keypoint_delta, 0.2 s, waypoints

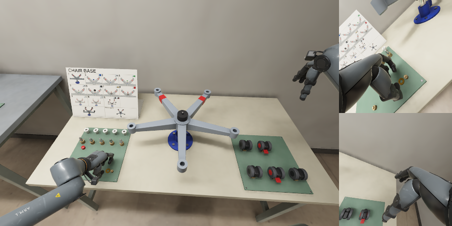R 490 340 463, 1 100 0, 41 0 91, 96, tips 17 -13 122, 29 106 123, 6 107 125, -18 107 121. L -295 681 308, 1 100 0, -24 1 -97, 18, tips 17 -23 108, 26 -70 109, 6 -44 75, -13 -40 67. Base. Head -10 46. Camera 711, 0 72 70, 100 0 0

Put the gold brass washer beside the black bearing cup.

R500500500501500500500500500 L501505500499499500499499500t500500500i500500500m500500500r500500500 B500500500 E499500
